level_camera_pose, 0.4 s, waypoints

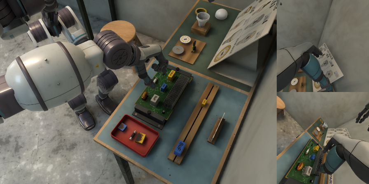R 28 644 506, 35 92 -18, 56 -5 83, 35, tips 21 21 153, 22 96 154, 8 55 91. L 224 415 677, 64 65 -40, -53 0 -85, 119, tips 21 13 152, 30 -130 154, 6 -130 154. Base. Camera 784, -5 82 57, 100 6 0
R507661377535592482556495583035t500500500i500500500m500500500 L556604419564565460447500415119t500500500i500500500m500500500 B500500500

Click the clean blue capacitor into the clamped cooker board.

R499647370535592483556494583045t500492500i500507500m501499500 B501500500
